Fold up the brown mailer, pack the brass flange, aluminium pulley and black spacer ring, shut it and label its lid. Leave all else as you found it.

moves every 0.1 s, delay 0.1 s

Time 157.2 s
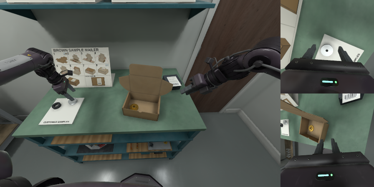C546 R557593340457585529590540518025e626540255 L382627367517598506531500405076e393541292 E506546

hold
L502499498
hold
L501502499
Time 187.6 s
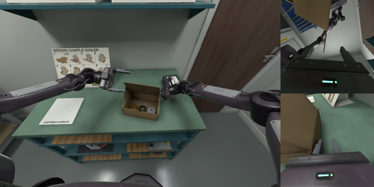C546 R523633374416550518522500598033e597559290 L486582349598500479519451585090e387558285 E506546

L501499499500500500460
L501499499500500500460
L501499498500500500460
L500499498500500500460
L500499499500500500460
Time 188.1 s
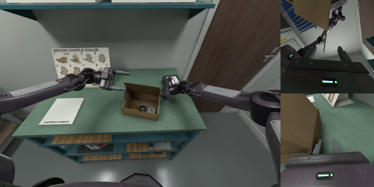C546 R523633374416550518522500598033e597559290 L486581349598500479519452586052e387558285 E506546

L500499499500500500460
L501499498500500500460
L501499498500500500465
hold
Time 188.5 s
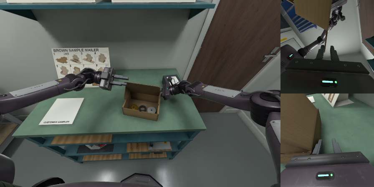C546 R523633374416550518522500598033e597559290 L486581349598500479519452586003e387558285 E506546

hold
hold
R501499497 L498509489509500498500
R502500495500501500500 L496521477521501495500
